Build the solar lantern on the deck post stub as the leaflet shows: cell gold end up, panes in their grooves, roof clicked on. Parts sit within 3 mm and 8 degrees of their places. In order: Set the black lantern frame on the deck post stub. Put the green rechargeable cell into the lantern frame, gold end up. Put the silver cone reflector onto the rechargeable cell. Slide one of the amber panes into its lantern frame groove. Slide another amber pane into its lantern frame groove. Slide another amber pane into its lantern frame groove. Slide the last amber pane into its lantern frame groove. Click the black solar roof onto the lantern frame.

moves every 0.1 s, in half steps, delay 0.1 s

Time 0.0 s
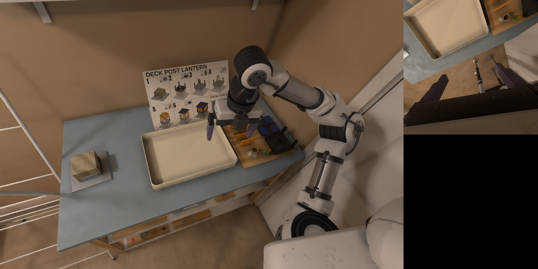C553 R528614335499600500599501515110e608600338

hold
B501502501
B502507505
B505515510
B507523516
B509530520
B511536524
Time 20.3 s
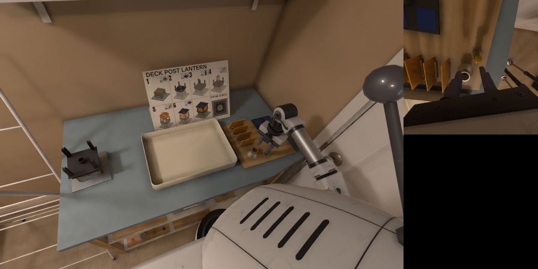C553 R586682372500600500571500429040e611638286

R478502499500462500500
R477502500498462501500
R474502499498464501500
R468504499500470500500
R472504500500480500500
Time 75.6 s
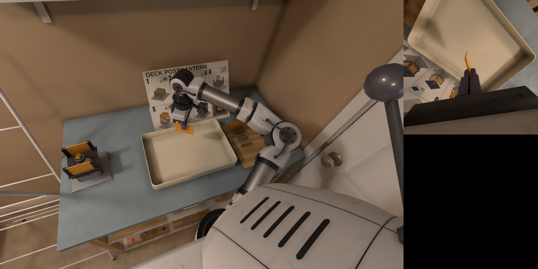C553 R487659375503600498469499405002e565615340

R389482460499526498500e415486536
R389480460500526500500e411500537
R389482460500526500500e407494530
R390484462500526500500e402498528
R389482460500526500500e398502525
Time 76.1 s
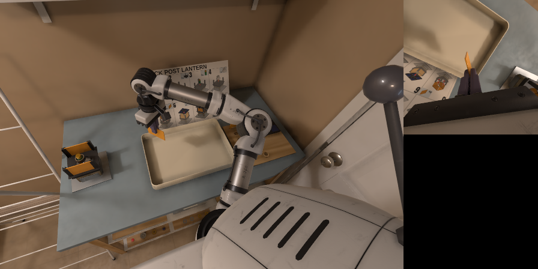C553 R460654365504600496448499414002e542612348

R389482460500526500500e395500515
R389482460499526498500
R389482460499526498500
R387482460500524500500
R389482460500524500500
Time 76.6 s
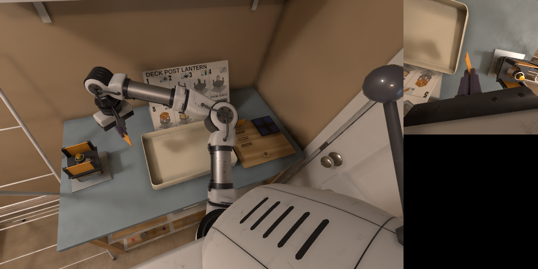C553 R432650355505600494430499428002e515610349

R389482460502526499500
R389482460502526499500
R387484460500526500500
R388484462500526500500
R390490462500526500500
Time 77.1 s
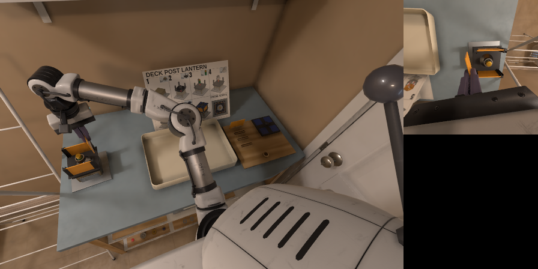C553 R404645345504600493416499445002e486609339

R402500466502522499500
R421514471502516499500
R451534484500508500500
R476550494
R494546500
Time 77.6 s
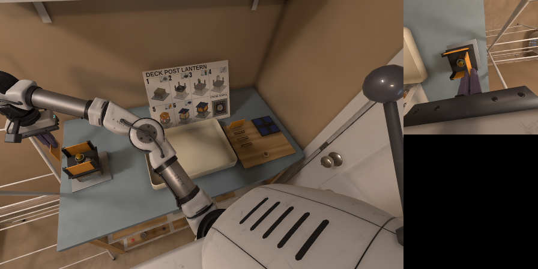C553 R385648337504600492409500458002e469615331

R499530503
R500512500
R500506500
hold
R501500502500502500500
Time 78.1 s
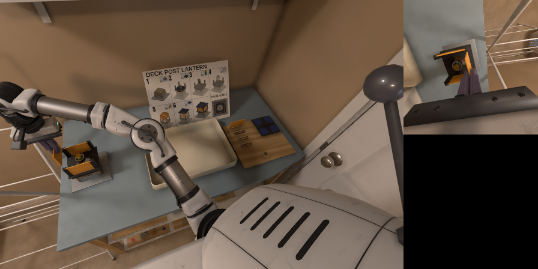C553 R385654337504600492409500458002e470616332

hold
hold
hold
R501506497
R502512495
R500514500
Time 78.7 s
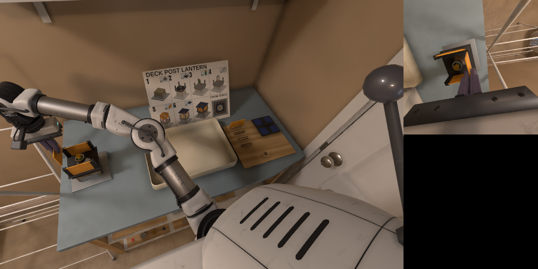C553 R385654337504600492409500458002e471616333

R499510503
R498512505
R500516500
R501530497508500504500
R502542495515500507500
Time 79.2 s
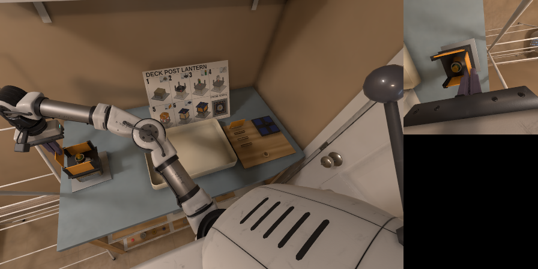C553 R385658337504600492409500458002e472617334

R502550495514500508500
R503550497
R502542499
R500526500500500500500
R500512500
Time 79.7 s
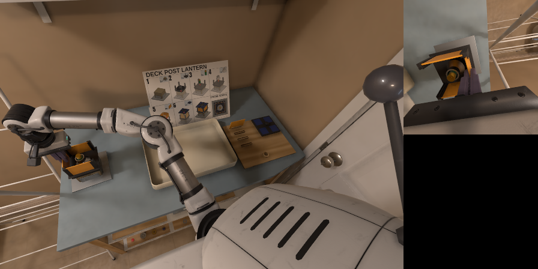C553 R385669337500600500409500458002e476619338

hold
hold
R500502500500500500516
hold
hold
hold
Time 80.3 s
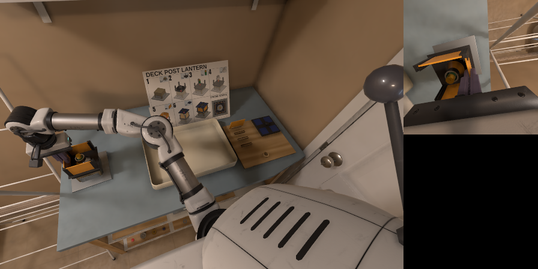C553 R385670337500600500409500458016e476619338

hold
hold
hold
hold
R500472500
R503444501
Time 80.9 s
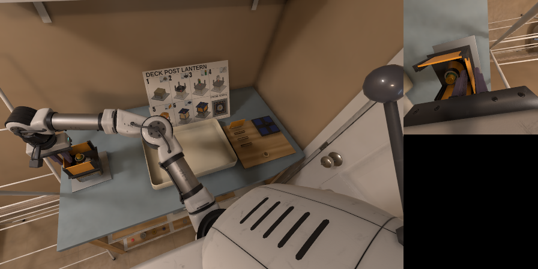C553 R385670337500600500409500459018e476619338

R522418509500492500500
R547418519500484500500
R576438534500478500500e567484533
R597466543500476500500e588498549
R607494548499474498500
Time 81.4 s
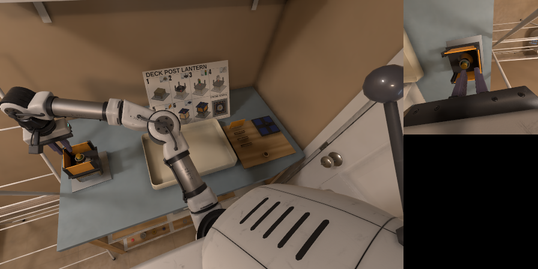C553 R396653341499600500414500449018e488613342

R609504547499474498500
R609510547499474498500
R609512547500474500500
R609512547500474500500
R609512547499474498500
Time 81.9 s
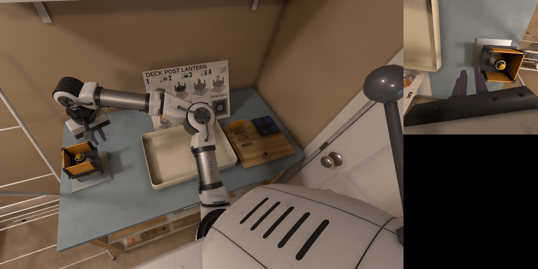C553 R423654353499600501428500431018e515614351

R609512547499474498500
R609512547499474498500
R609510547500474500500
R609512547499474498500
R608512545499474498500e595516486
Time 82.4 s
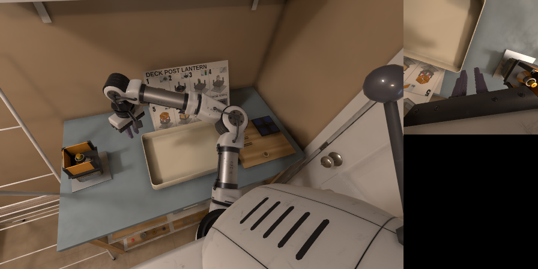C553 R450657365499600501445500416018e540619352

R608512545499474498500
R608510545500474500500
R609510547500474500500
R609510547499474498500
R609510547499474498500e572516469
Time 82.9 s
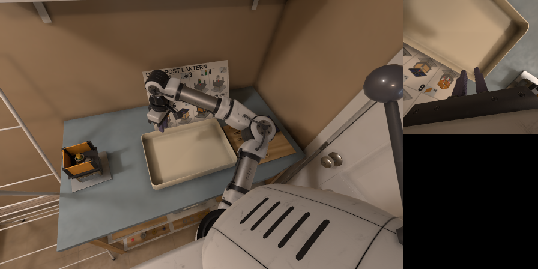C553 R477660377499600501466500406018e562625346

R606512546499474498500e569514466
R606512546500476500500e564500459
R606512546500474500500e559494457
R609510547500474500500e550500462
R609510547499474498500
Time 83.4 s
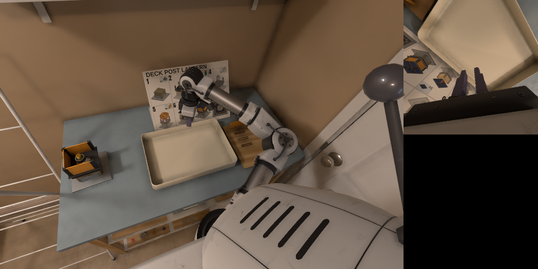C553 R504663388500600500488500401018e578626337

R609512547499474498500e540508468
R606512546500474500500e534492466
R608510545500474500500e529496470
R608510545500474500500
R607512548500474500500
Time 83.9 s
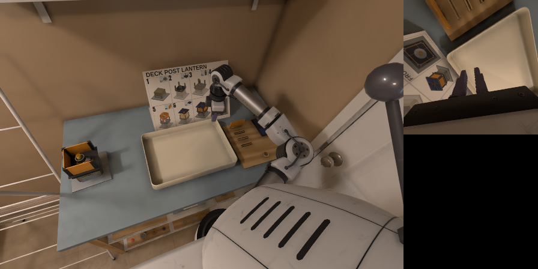C553 R531665400500600500510500401018e586628330

R607514548500474500500
R606516544501474497500
R594522540501478497500
R574528533500482500500
R549542523500488500500
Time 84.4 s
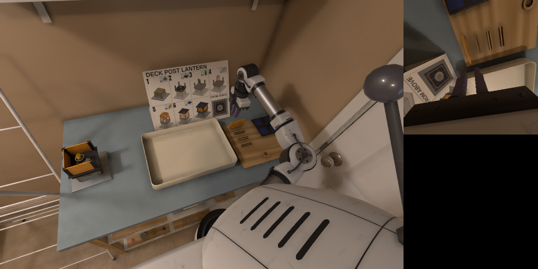C553 R557670411500600500530500405018e589632329

R526552512
R510544505
R501530502
R500514500
hold
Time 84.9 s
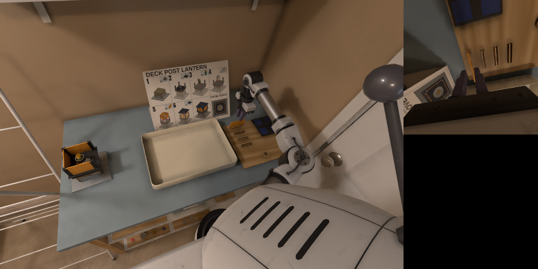C553 R562679413500600500534500406018e590637329

hold
hold
R499524498
R501546497
R501552497
R502536499
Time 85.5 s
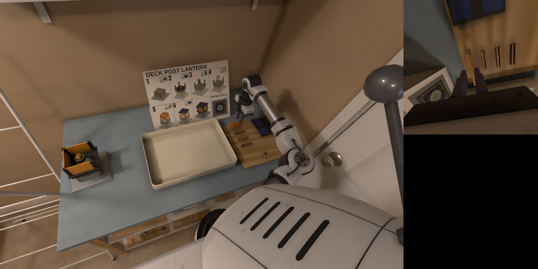C553 R562685413500600500534500406018e592640328

R500518500
hold
hold
R499500498500500500482
hold
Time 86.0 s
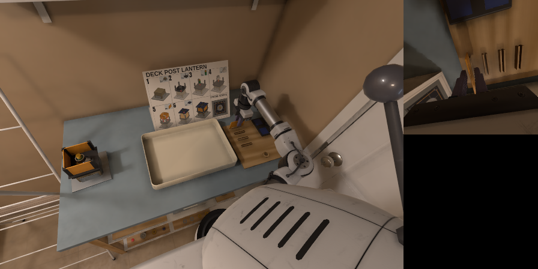C553 R562689413500600500534500406018e592642328

hold
hold
hold
hold
R500472500
R497442499500502500500
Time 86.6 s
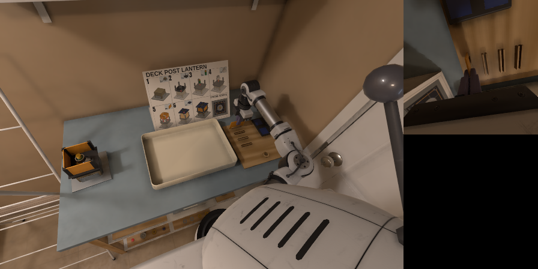C553 R562688413500600500534500406002e592641328

R477416489500510500500
R449414478499518498500
R422430467499524498500
R405450461499528498500
R394468456497530499500
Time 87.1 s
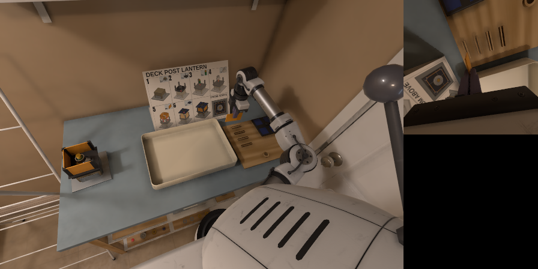C553 R548670407501600500519500402002e589631328

R392474455497530499500
R392480455499530498500
R392480455500530500500
R392480455500530500500
R392478455499530498500
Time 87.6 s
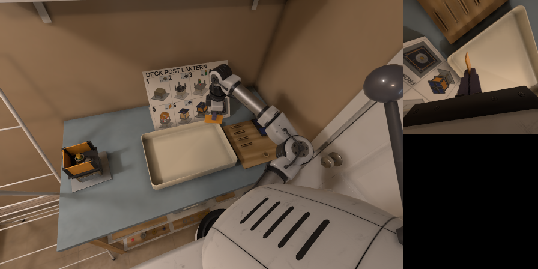C553 R521664396502600499493499400002e582624332

R392478455499530498500
R389478453497530499500
R392480455498530501500
R392480455500528500500
R392480455500530500500
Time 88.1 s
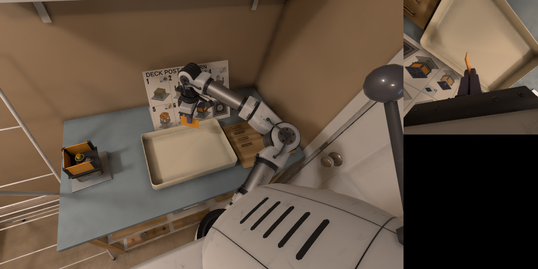C553 R494659384503600497468499405002e568615339

R390480455499530498500e429486533
R390480455499530498500e424498537
R390480455499530498500e420494532
R392478455500530500500e416492527
R392478455500530500500e412498526
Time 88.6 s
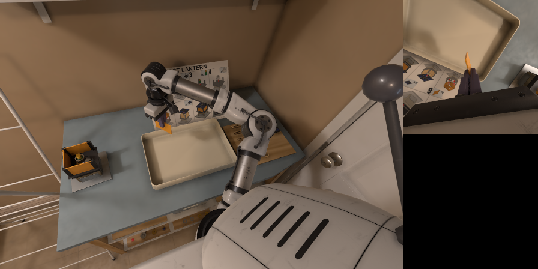C553 R466653373504600496444499417002e548612346

R392480455500530500500e407494519
R390480455499530498500
R390480455499530498500e398492508
R391480453500528500500e396506508
R392482455500528500500e396502500
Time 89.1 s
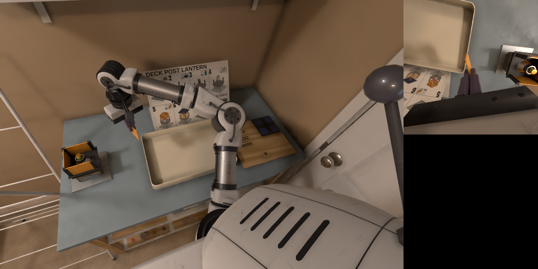C553 R439648361504600494425499434002e524611350

R392480455499530498500e393490486
R389480453499530498500
R392486455500528500500
R403498461500524500500
R422512467500520500500
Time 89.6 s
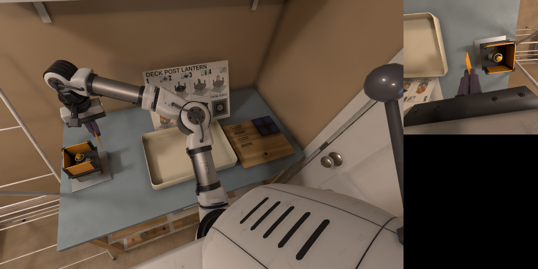C553 R412645350504600492411500454002e497609344

R450534480
R476548492501504502500
R493544498
R500528500
R502514499
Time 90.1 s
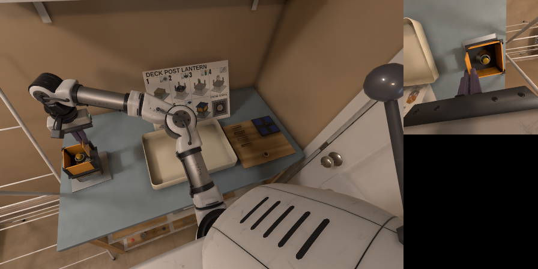C553 R405653347503600492409500458002e492613345

hold
hold
R500500500
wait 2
R499506498
R499512498
R498514501
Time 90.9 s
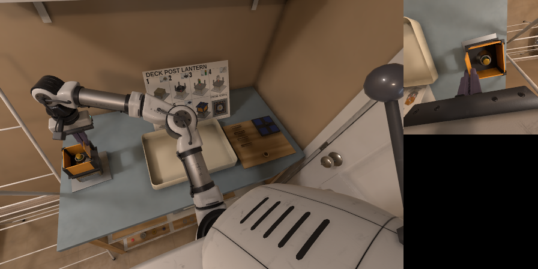C553 R406655347503600492409500458002e493614345

R498510505
R499510503
R500516500502500499500
R501530497508500504500
R502542495513500506500e521516516
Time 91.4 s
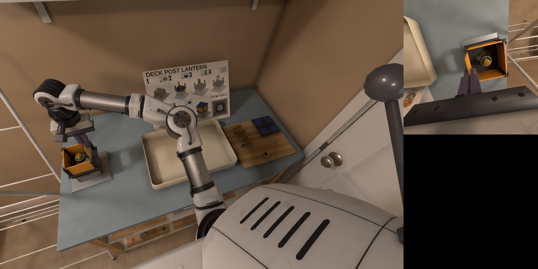C553 R405658347503600493409500458002e493615346

R502552495513502506500e518532521
R501552497508500504500e509536520
R500542500
R500524500
R500510500
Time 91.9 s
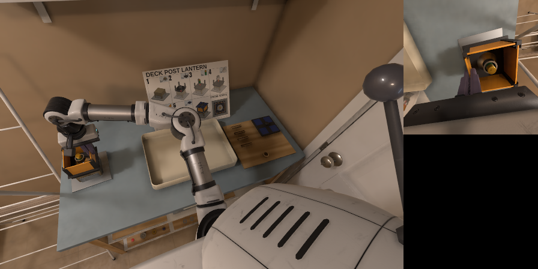C553 R406670347500600500409500458002e496621350

hold
hold
R500500500500500500516
hold
hold
hold
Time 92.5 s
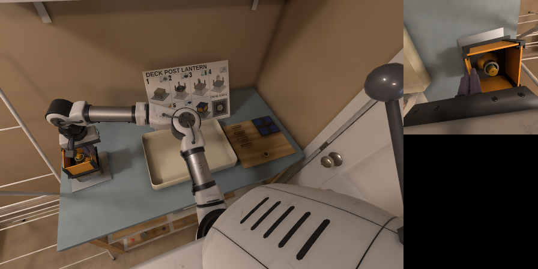C553 R406670347500600500409500458009e496621350

hold
hold
hold
hold
R500472500
R507444502500500500522
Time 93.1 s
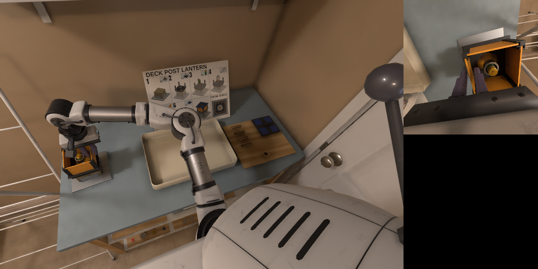C553 R406670347500600500409500458018e496621349

R531426510
R564432523500502500500
R592456535
R606482540
R613502540
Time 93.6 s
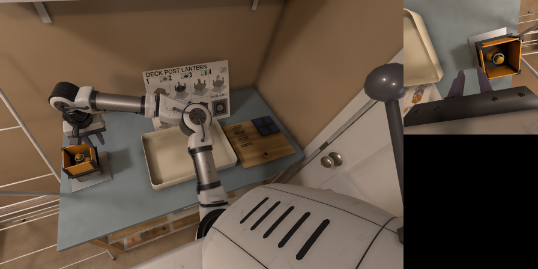C553 R419656351500600501409500459040e511614350

R615508541499502498500
R614512539
R613512540500502500500
R613512540500502500500
R613510541e602522488
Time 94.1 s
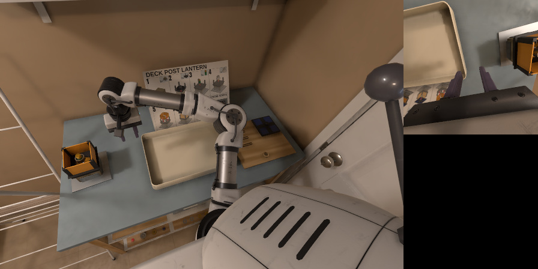C553 R447658361499600501408500460040e539616351

R613510541
R613512541
R613510540499502498500
R613510540
R611512540
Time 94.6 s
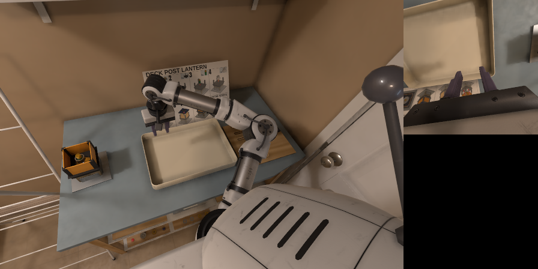C553 R476661372500600501408500461040e563621345

R613512541500502500500
R613510540
R613510540
R611512540499502498500
R613512541e553498453
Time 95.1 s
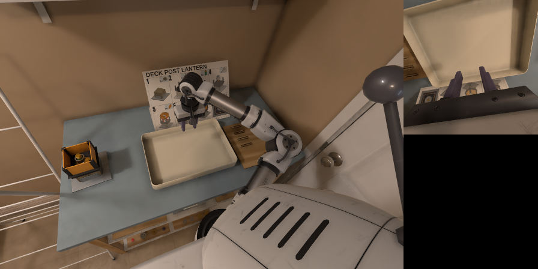C553 R504664382500600501407500462040e581627335

R613512540e548492450
R613510540
R613512540500502500500
R613512541
R613510541
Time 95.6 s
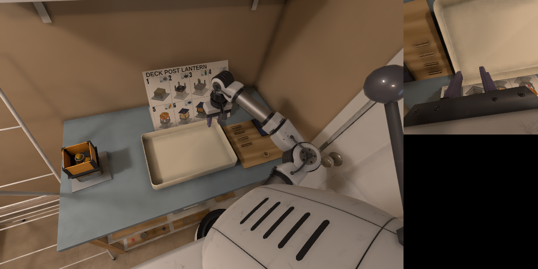C553 R532666392500600500407500464040e591628324

R611510542
R611512540500502500500
R613512540
R613512540
R613512541
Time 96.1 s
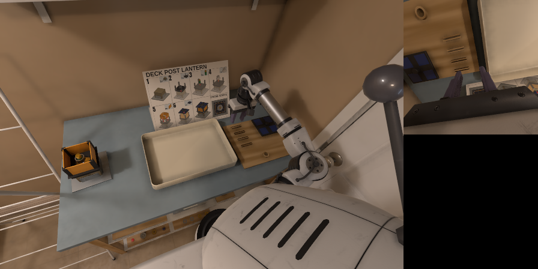C553 R560669402499600500406499465040e595632321

R611512542499502498500
R611512542
R611514540502502499500
R608516539502502499500
R599522536
